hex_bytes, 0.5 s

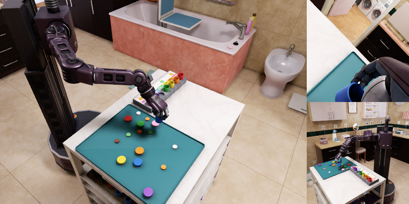R 38 711 697, 1 100 -1, 86 -1 -52, 28, tips 13 16 105, 21 57 105, 5 56 105, -8 33 51, -18 33 46. Base. Camera 823, 1 67 74, 100 -1 0

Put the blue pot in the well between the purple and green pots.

CF75887E580380061CD668008008008008008008008008008038097D67F680E7DE800800800
